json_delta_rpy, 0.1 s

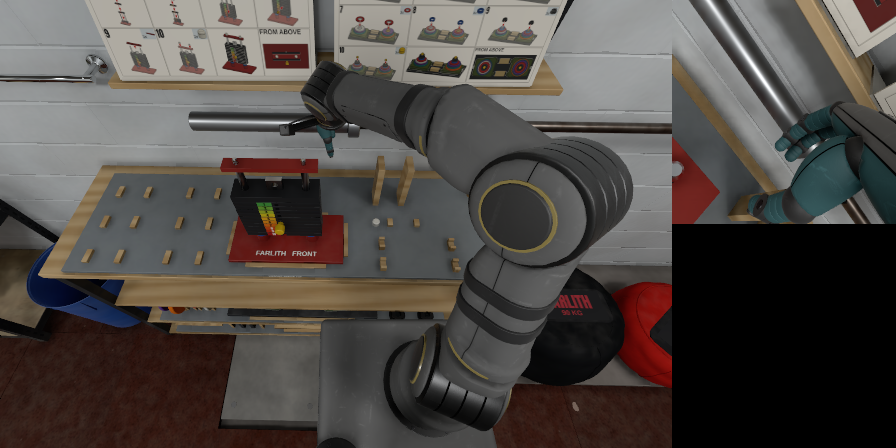R 511 177 333, -1 -10 -100, 100 8 -1, 44, tips 12 11 104, 18 68 105, 4 68 105. Base. Head 0 57. Camera 14 164 787, 54 0 -84, 0 -100 0

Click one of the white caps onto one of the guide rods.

{"arm": {"position": {"x": 0.5, "y": -12.4, "z": -20.3}, "rotation": {"roll": -1.4, "pitch": -0.3, "yaw": 1.5}}}
